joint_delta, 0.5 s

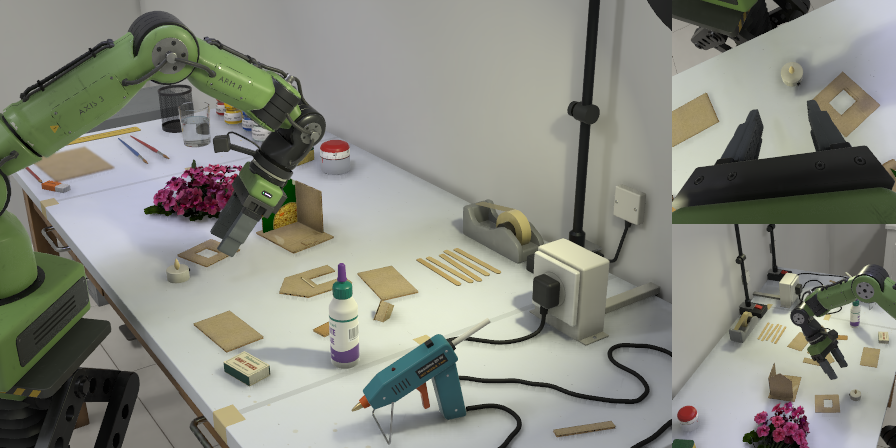R joints 55 56 4 78 -12 83 19, 265 -267 67, -31 52 -80, 86 51 1, 57. Torso joints 129. Camera -997 -800 686, 88 24 -41, 25 -97 -4

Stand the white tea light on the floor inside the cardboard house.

R501493541556510494532500
